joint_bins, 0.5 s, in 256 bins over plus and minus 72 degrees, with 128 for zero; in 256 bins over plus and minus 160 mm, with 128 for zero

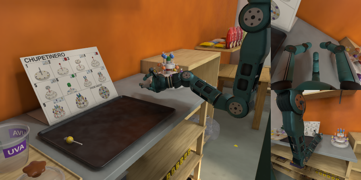R joints -11 -4 115 51 -50 47, 555 153 894, 96 13 -23, 15 -99 8, 28, tips 0 -23 153, 19 11 152, -19 11 153. Torso joints 600. Base. Camera -341 796 1237, 79 -51 -33, -55 -84 -1

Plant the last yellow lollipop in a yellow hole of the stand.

106 148 124 116 105 164 48 128 128 128 128 128 128 128 128 128 128 128 128 128
